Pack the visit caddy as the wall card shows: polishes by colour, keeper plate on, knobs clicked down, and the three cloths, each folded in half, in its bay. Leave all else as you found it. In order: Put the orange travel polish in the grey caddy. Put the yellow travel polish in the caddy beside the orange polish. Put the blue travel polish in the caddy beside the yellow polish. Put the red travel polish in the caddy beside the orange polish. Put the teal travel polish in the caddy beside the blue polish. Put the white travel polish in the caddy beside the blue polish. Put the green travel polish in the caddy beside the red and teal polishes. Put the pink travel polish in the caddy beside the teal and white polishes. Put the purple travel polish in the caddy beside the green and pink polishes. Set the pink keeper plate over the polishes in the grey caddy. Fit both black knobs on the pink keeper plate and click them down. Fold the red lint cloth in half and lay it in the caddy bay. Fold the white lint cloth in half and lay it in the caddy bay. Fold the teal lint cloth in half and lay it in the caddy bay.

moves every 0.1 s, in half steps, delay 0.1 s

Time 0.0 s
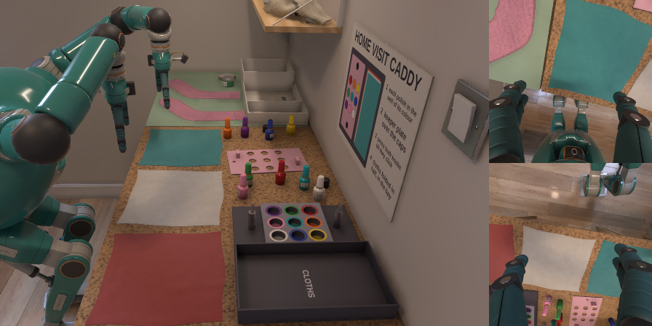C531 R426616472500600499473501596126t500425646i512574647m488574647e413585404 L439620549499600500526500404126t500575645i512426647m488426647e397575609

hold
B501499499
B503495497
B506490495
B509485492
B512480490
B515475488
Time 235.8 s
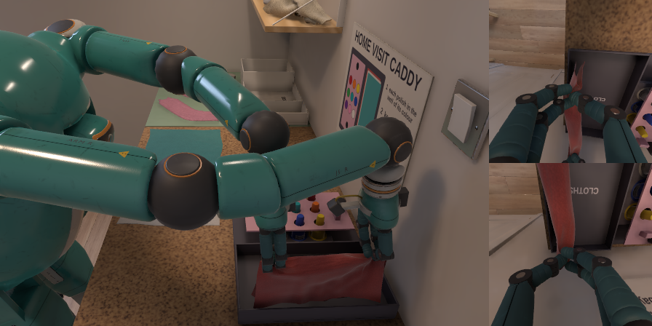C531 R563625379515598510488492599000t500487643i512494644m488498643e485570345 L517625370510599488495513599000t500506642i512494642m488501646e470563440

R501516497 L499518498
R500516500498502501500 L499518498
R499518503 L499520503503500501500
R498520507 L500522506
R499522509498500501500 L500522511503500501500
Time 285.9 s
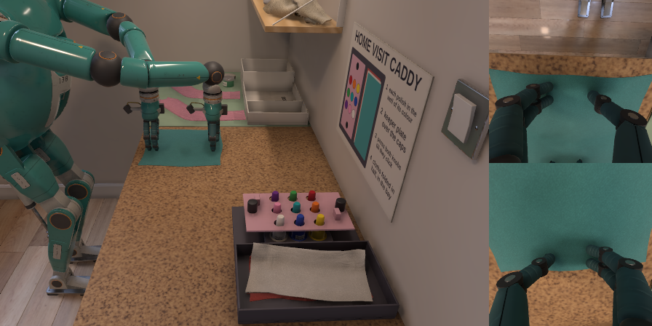C531 R480655535500600501496499600046t500468646i512531647m488531646e411586507 L431655533500600499496501600052t500535645i512466647m488466647e396578597

L500506500
hold
L500506500
R500506500
Rt500501500m500500501
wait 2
Rt500505500i500495500m500495500 Lt500495500i500504500m500505500
hold
Ri500495500m500495500 L500504500
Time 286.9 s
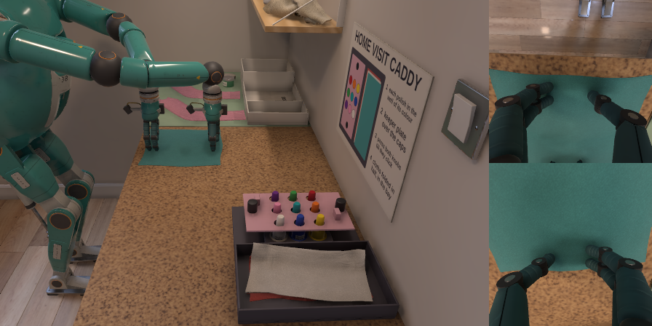C531 R480655535500600501496499600043t500469646i512528647m488530647e411586508 L431655532500600498496502600049t500533645i512467646m488467647e396578597

Rt500501500i500495500m500494500 Lt500495500i500505500m500505500
R502506499i500495500 Lt500495500m500505500
Ri500495500m500498500 Lt500495500i500500501m500505500
R501504497i500495500m500499500 L501506502t500495500i500499500m500506500
Ri500495500 Lt500495500m500506500
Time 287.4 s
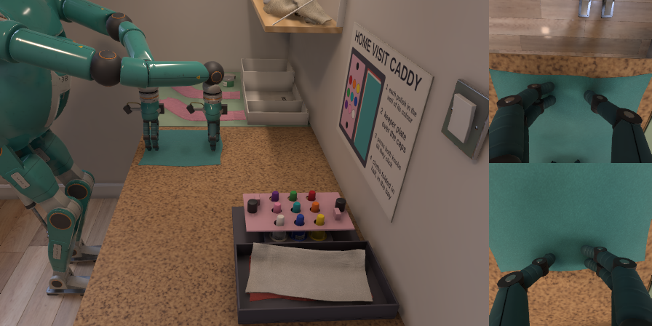C531 R480655535500600501496499600040t500468646i512522647m488529647e411586508 L431655533500600498496502600042t500528646i512468647m488471647e396578597

R501506497i500495500 Lt500495500
Ri500495500 Lt500494500m500501500
Ri500494500 L501506502t500494499
Ri500494500 Lt500494499
Ri500494500 Lt500494499
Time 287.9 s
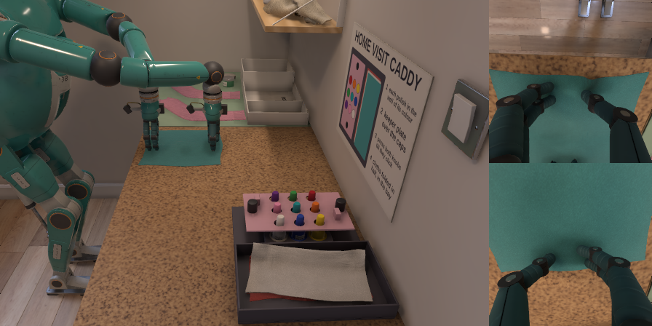C531 R480655535500600501496499600037t500468646i512517647m488529647e411586508 L431655533500600498496502600037t500522645i512467646m488470647e396578597

Ri500493500 Lt500495500
Rt500508498i500494497m500494498 Lt500496500
Rt500521494i500485493m500485496 Lt500496500
Rt500531488i500477488m500476492 Lt500495500
Rt500529487i500478490m500477492
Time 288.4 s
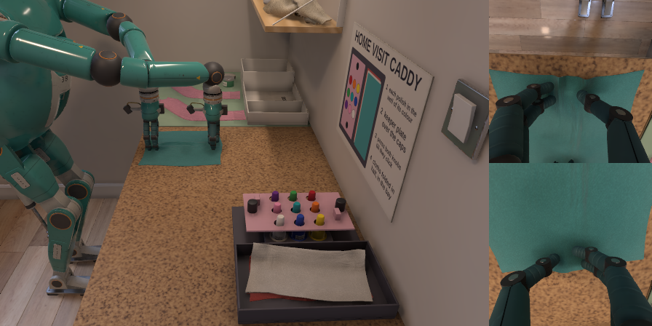C531 R480656535500600501496499600005t500486641i512503642m488516643e411586508 L431655533500600498497502600032t500517646i512467646m488470647e397578598

R500502500t500519491i500484493m500482494 Lt500495500
R500504500t500511496i500487496m500489497 Lt500494499
Rm500488496
R502506499t500513494i500487494m500487495 Lt500494499
Rt500514493i500486493m500486494 Lt500495500
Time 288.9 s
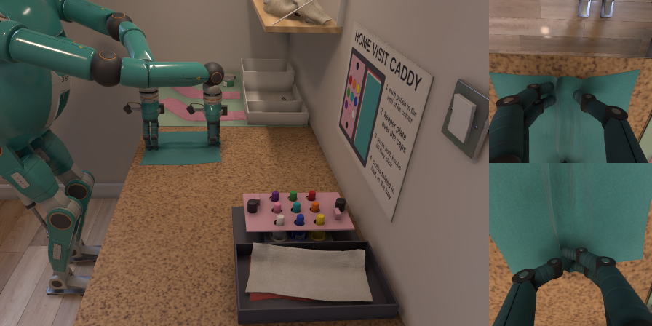C531 R480656535500600501496499600000t500495639i512495641m488507643e411586508 L431655533500600498497502600025t500510645i512468646m488470647e396578597

R499508498t500515492i500486493
Ri500486493m500485493 Lt500496500
Rt500516492i500486493 Lt500495500
Lt500495500
Rt500517491i500486492m500485493 Lt500494499
Ri500485491m500484492 Lt500497499m500502499
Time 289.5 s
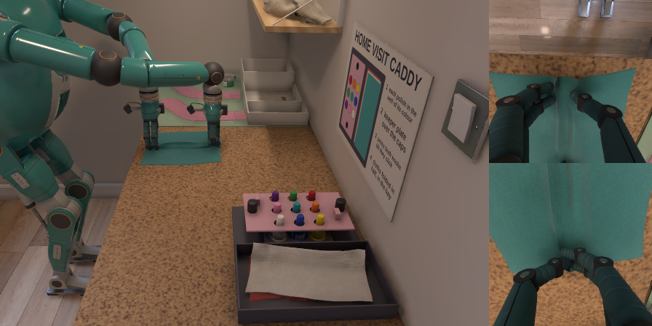C531 R480655535500600501496499600000t500495640i512494642m488507644e411586508 L431654533500600499496501600021t500506646i512467646m488470647e396578597

Rt500517490i500485492 Lt500487493i500511498m500512497
Rm500483492 Lt500477486i500520496m500521494
Lt500473481i500525493m500525492
Rt500518490 Lt500480486i500521493m500519493
Ri500485491 Lt500485491i500516495m500518494
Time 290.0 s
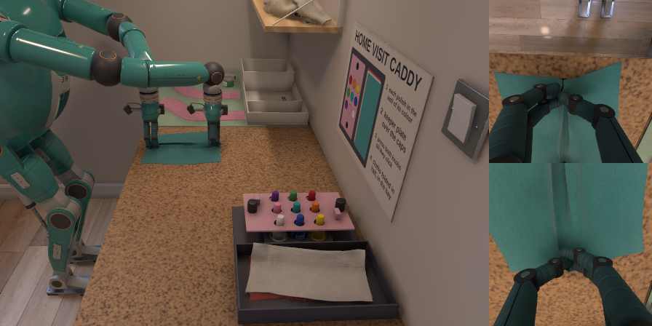C531 R480655535500600501496499600000t500494640i512493642m488507644e411586508 L431655533500600499496501600000t500489637i512481644m488482644e396578597

Rm500483491
Rt500519489 Li500516495m500519493
Li500518494m500519493
Li500518493
Li500518493
Li500518493m500519492
L499504498t500485488
hold
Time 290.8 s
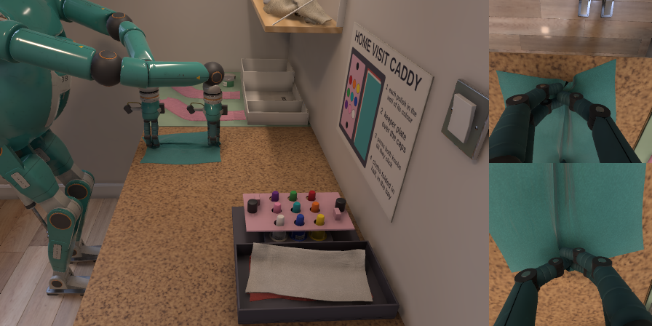C531 R480655535500600501496499600000t500495641i512493642m488507644e411586508 L431654533500600499496501600000t500489639i512481645m488484645e396578597

hold
hold
L497504499
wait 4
R499508496 L499502498
R499506496 L499500498
R500500496 L497496499i500518493
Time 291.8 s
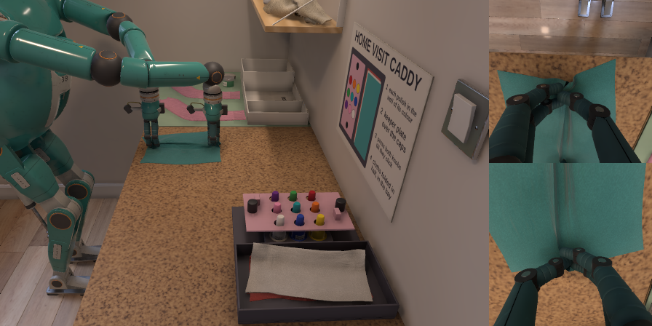C531 R480655535500600501496499600000t500495641i512493642m488507644e411586508 L431654533500600499496501600000t500489640i512481645m488485644e397578597

R500496496 L497492499
R499488498m500482491 L499486498
R500480500 L499480498
R501474502 L498476501
R501474502 L498474501
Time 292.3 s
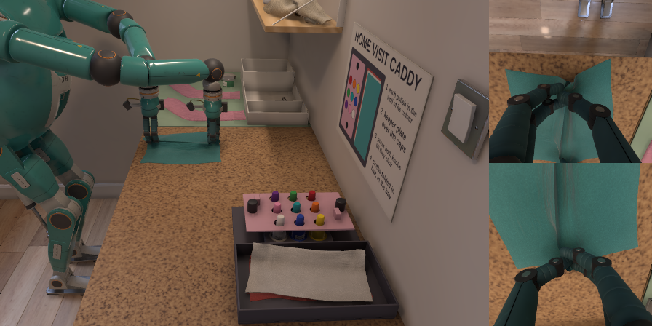C531 R480650535500600501496499600000t500495641i512493642m488507645e411584506 L431649533500600499496501600000t500489640i512483645m488488643e397575598

R500470500 L500470500
R499464498 L500464500
R500460500 L500462500
R500460500 L497460499
R500458500 L498460501
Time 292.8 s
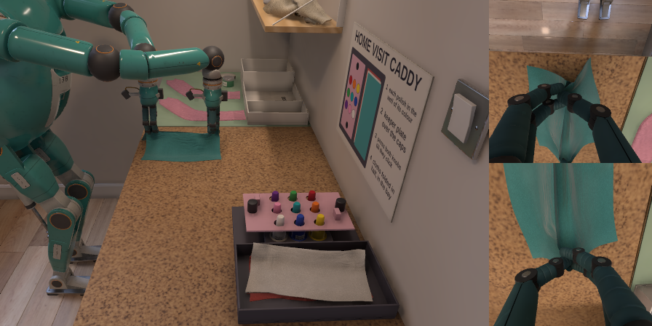C531 R480641535500600501496499600000t500495641i512493642m488507645e412580504 L431640533500600499496501600000t500489640i512483645m488488643e399569600

R500458500 L500458500
R500458500 L500458500
R500458500 L500458500t500485487
R500458500 L500458500
R502458499 L501458497
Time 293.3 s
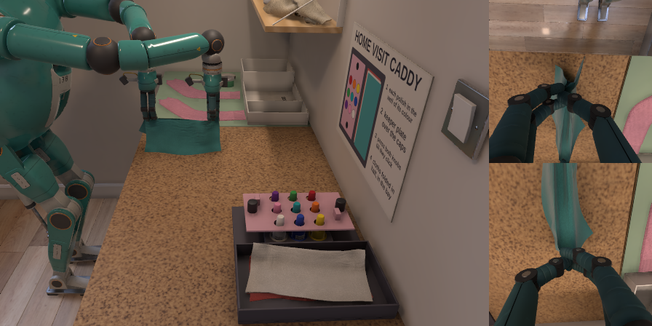C531 R480629535500600501496499600000t500495641i512493642m488507645e412574503 L431628533500600499496501600000t500489640i512483645m488488643e399562601

R505460496 L505458496
R506460493 L509460495
R510460492501500497500 L510460492497500499500
R513462489502500495500 L513462489495500498500
R517462487502500493500 L517464487494498496500
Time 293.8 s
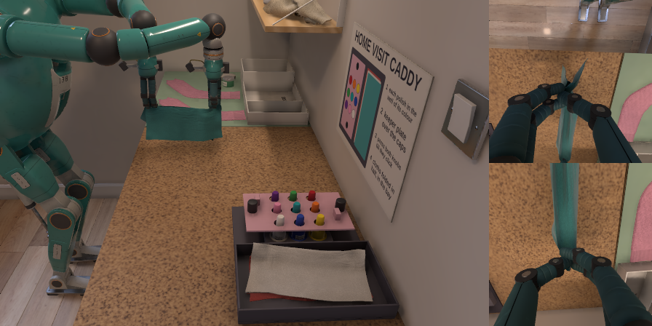C531 R482617532502600502496498600000t500495641i512493642m488507645e413569503 L434616530502600497496504600000t500489640i512483645m488489643e398557599

R518466485503498490500 L518468487493498494500
R520470484503498490500 L518470487492500495500
R520474484503498490500 L520474486492500495500
R520478486503500490500 L520480486492498495500
R518482485503500490500 L518482487493498494500
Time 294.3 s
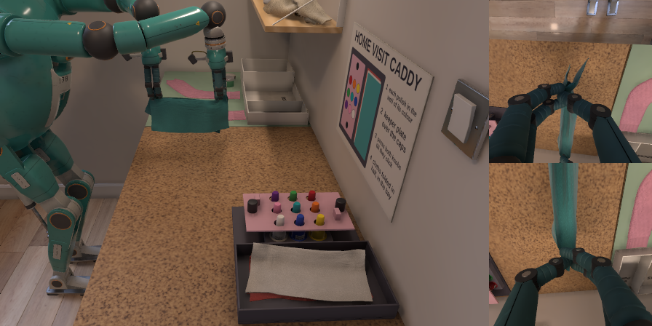C531 R487610529510599504495497600000t500495641i512492642m488507645e412565501 L439610527506599490495510599000t500489640i512483645m488489643e397554597

R516484485503500492500 L517484487494500496500
R515484488502500493500 L513484489494500496500
R514488491500500494500 L512488491
R512490491500498496500 L510490494497500497500
R508492493500498496500 L509492495
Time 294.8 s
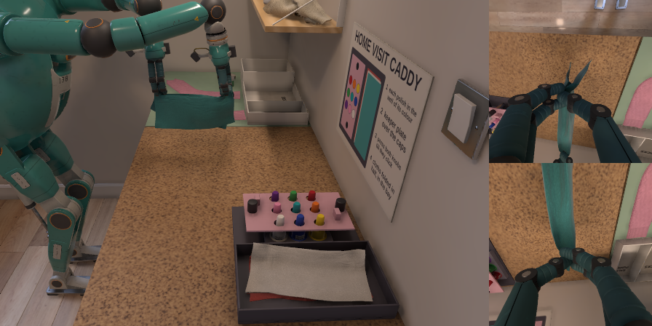C531 R491606525516598506494495600000t500495641i512492642m488507645e412563500 L443606524510598485496515599000t500489640i512483645m488489643e395553594

R507492495 L507492495497500499500
R505496496501500497500 L505496496
L503498497499500498500
hold
R500500500 Li500516493
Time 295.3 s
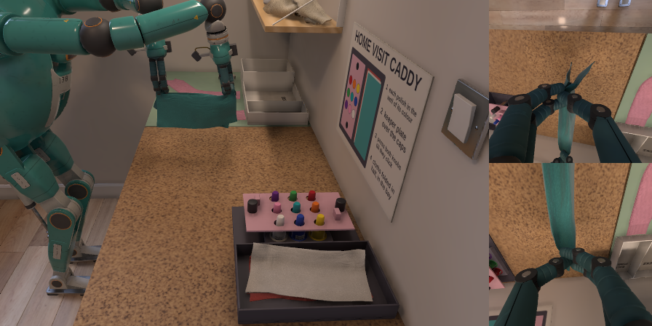C531 R492605525518598506494495600000t500495641i512492642m488507645e412563499 L444605523510598485496516599000t500489640i512483645m488489643e394552593

L501500502
hold
hold
hold
hold
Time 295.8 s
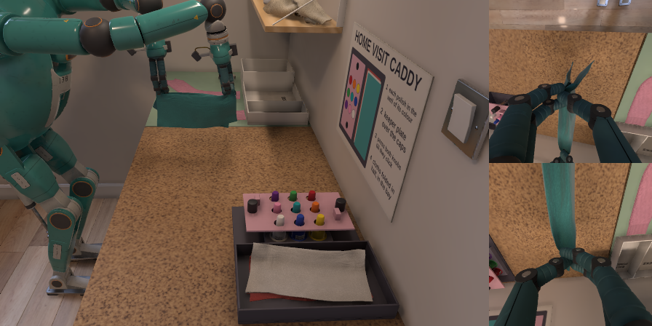C531 R492605525518598506494495600000t500495641i512492642m488507645e412563499 L444605523511598485496516599000t500489640i512483645m488489643e395552593

hold
B501498500
B504492499
B508483499
R502502495 B512475498
B515471498
B516470498
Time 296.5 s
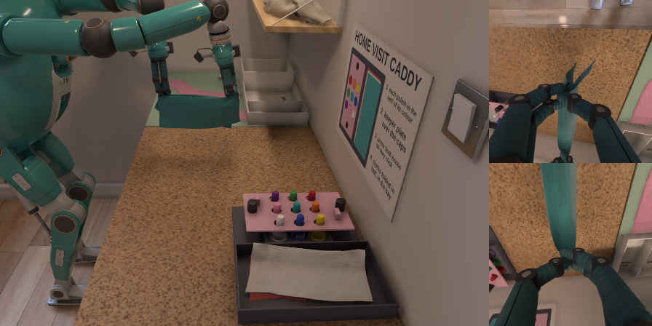C531 R496605516518598506494495600000t500495641i512492642m488507645e417563489 L448605515511598484496516599000t500489640i512483645m488489643e400552584

B515472498
B512477498
B507485498
B503493499
hold
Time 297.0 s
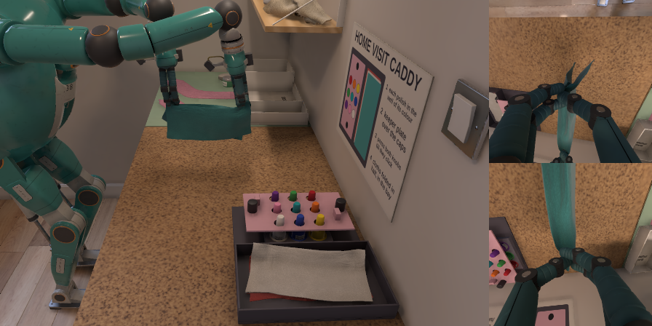C531 R503606503518598506495494600000t500495641i512492642m488507645e423563478 L455605502510598485497516599000t500489640i512483645m488489643e406552573

hold
hold
hold
hold
hold
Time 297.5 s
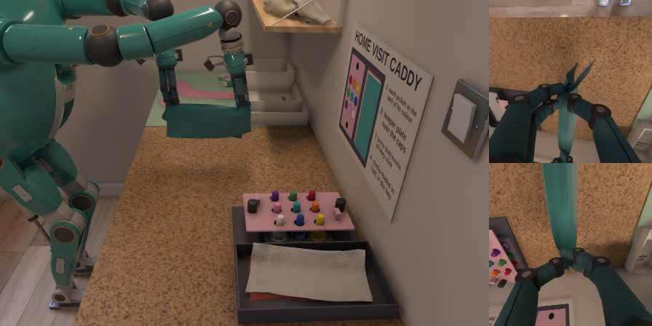C531 R503605503518598506495495600000t500495641i512492642m488507645e422563478 L454605503510598485497516599000t500489640i512483645m488489643e406552573

hold
hold
hold
hold
hold
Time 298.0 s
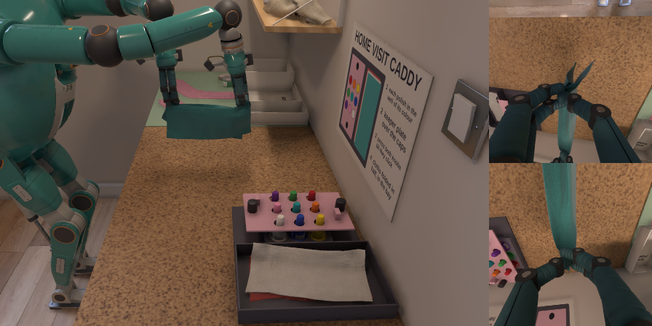C531 R503605503518598506495495600000t500495641i512492642m488507645e422563478 L454605503510598485497516599000t500489640i512483645m488489643e406552573

hold
hold
hold
R491500499 L491502499
R480500499 L482506498
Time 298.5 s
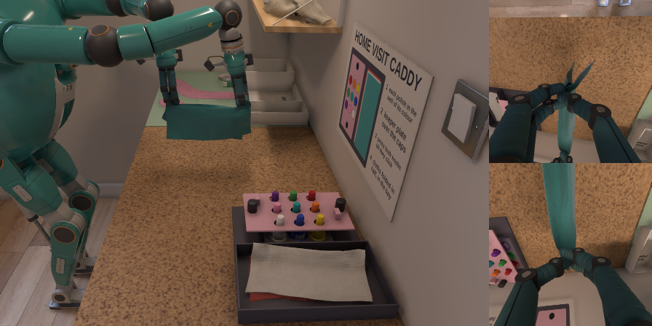C531 R502605503518598506495495600000t500495641i512492642m488507645e422563477 L454605503510598484497516599000t500489640i512483645m488489643e406552574

R474500499 L478508498502500499500
R471502498499500498500 L475510497
R470502499 L473512497501500497500
R467502498 L470514499
R467500498 L470514499
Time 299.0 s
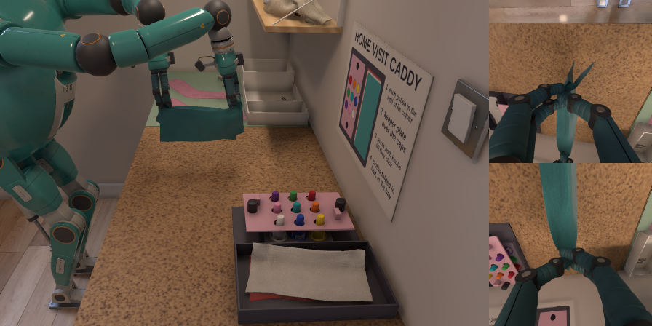C531 R495606503519598505495495600000t500495641i512492642m488507645e419566467 L448608502512598486497515599000t500489640i512483645m488489643e409552578

R467502498499500498500 L471516496502498499500
R467504498 L471518496
R467504498 L471518496501500497500e502494506
R470504499502498499500 L471520496501500497500e490454495
R472504500501498497500 L473520497501500497500e474420482
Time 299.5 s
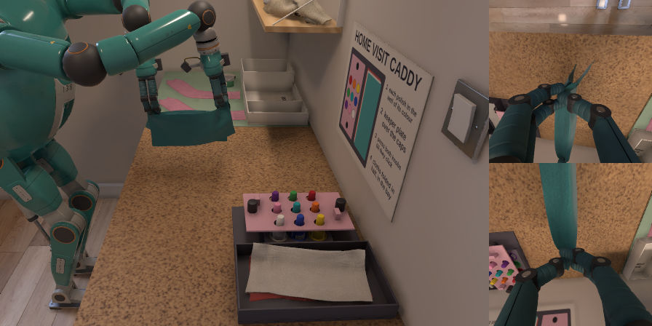C531 R486606503521598505495496600000t500495641i512492642m488507645e415569458 L440612501513598487497514599000t500489640i512483645m488489643e409548580

R473504497 L478520498501498497500e468426478
R476504499499500498500 L480522499e473452474
R480508499 L482526498502500499500e474468476
R483508500499500498500 L487524499501500497500e477478474
R485508499 L487526499503500497500e477484474
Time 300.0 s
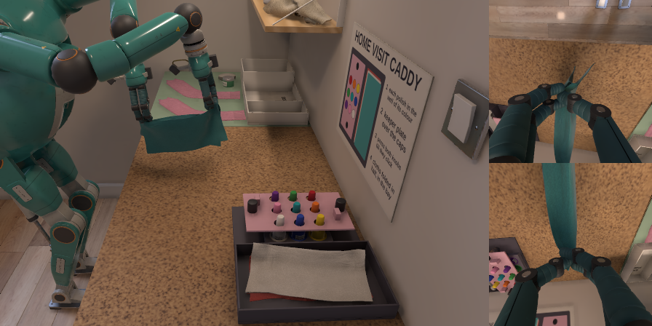C531 R480608502523597505494496600000t500495641i512492642m488507645e411570453 L434619501516598489496512599000t500489640i512483645m488489643e401535573

R489508500499500498500 L489526500e481490479
R491512499 L491528499502500499500e484496480
R497504499501500497500 L496522500501498497500e485496482
R498518501 L499530503e492508486
R502516506499500498500 L503526503501500497500
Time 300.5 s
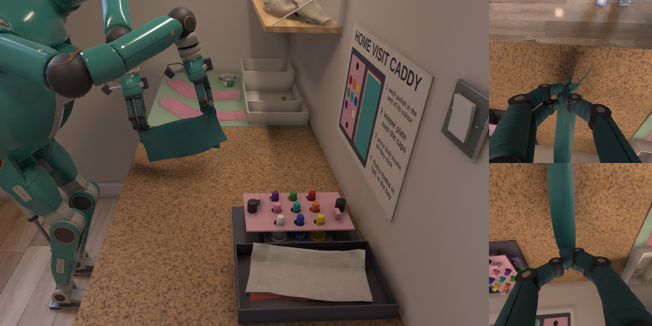C531 R478610502524597505494496600000t500495641i512492642m488507645e410571451 L432626501518598490495511599000t500489640i512483645m488489643e397534568

R504526509 L504528509m500514494
R507526512 L504526511e503508497
R507522512 L506522515e503502501
R505520513 L504520516e505504502
R505514513501500497500 L506514517e507502506
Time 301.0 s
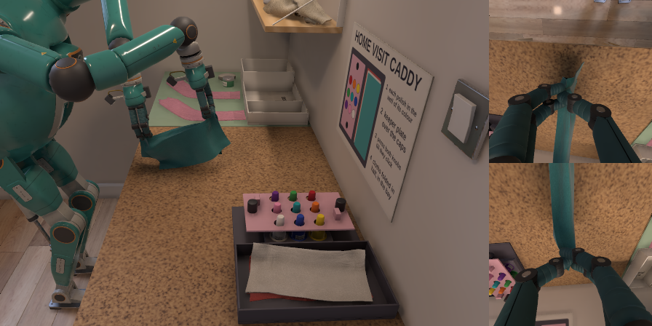C531 R479616505525597505494497600000t500495641i512492642m488507645e411575453 L433633504518598491496510599000t500489640i512484645m488489643e398536568

R505516513 L505516518e505500507
R503520514 L502518516
R505510513 L504510516
R502506512 L504506516
R501506508 L501506513
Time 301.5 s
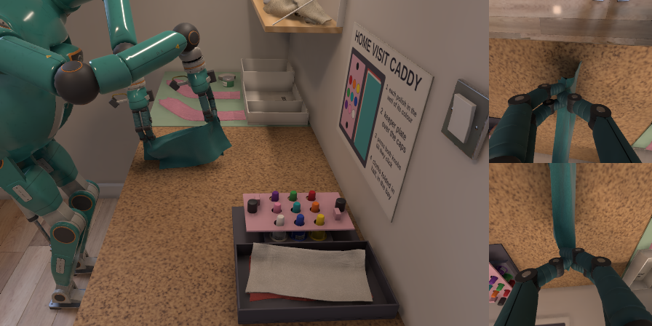C531 R480620509526597505494496600000t500495641i512492642m488507645e412577455 L434636508519598491495510599000t500489640i512484645m488489643e399535570

R500504506 L500504506
R501502502 L501502502
hold
hold
hold
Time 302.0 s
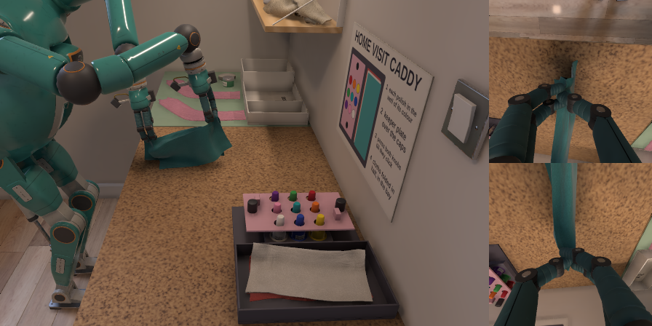C531 R480621509526597505494496600000t500495641i512492642m488507645e413577456 L434637509519598491496510599000t500489640i512484645m488489643e399535570

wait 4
R502506499 L501504497
R501512497499502503500 L501508497500502500500
R503518497500504504500 L503512497501504502500
R505518496 L504514494501504502500
R506520493499504503500 L503514492501504502500
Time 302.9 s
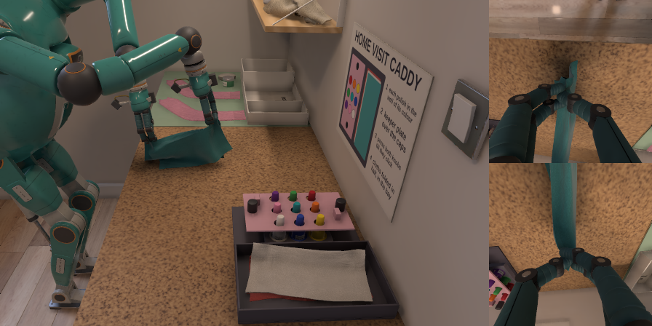C531 R481624509524597505496496600000t500495641i512492642m488507645e413579456 L435639509517598491498510599000t500489640i512484645m488489643e400538570

R505520492499506503500 L503514490500506500500
R505522490500506504500 L503514490498506501500
R505522485 L505514490498504501500
R506522483501504504500 L504514488501504502500
R507524480500506504500 L503514486501506502500
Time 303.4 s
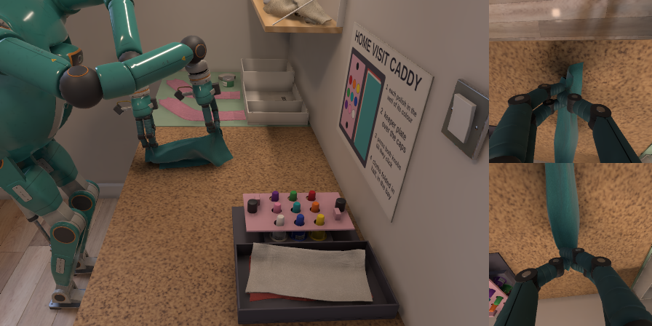C531 R482629506521598503500497600000t500495641i512492642m488507645e413581457 L436643506516598489502510599000t500489640i512484645m488489643e401544569

R507524480 L503514486
R507524478499504503500 L504516488500504500500
R504524477500506504500 L504514488501506502500
R504524477500506504500 L505512490501506502500
R505524474499506503500 L505512490500504500500
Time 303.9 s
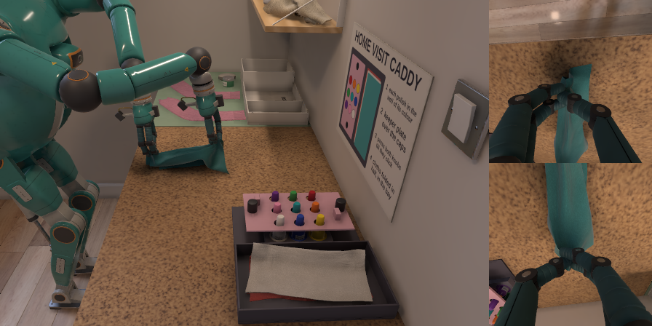C531 R484636500517598502505497600000t500495641i512492642m488507645e412583457 L437646502514598489506510599000t500489640i512484645m488489643e402550567

R505524474501504502500 L502512489500504500500
R503524475501504504500 L502510489501504502500
R504524477500504504500 L503510490501504502500
R505524479499504503500 L501510491500504500500
R502522478499504503500 L502510493500504500500
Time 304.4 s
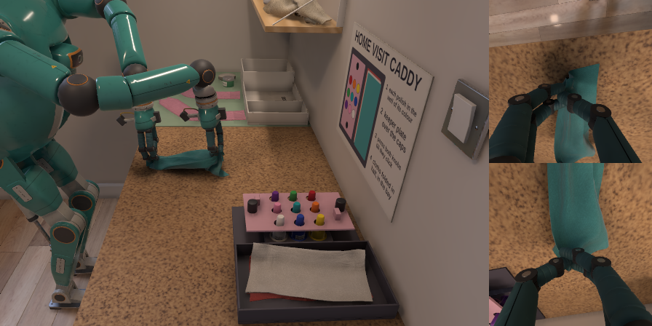C531 R485643493514599501510497599000t500495641i512492642m488507645e411585456 L437650500513599489510510599000t500489640i512484645m488489643e401556565

R502522478 L502510493500504500500
R503522480501504502500 L502508493500504500500
R502520482501504502500e500500500 L502506493501504502500
R501518487499504503500 L502506495501504502500
R501516487 L500506496
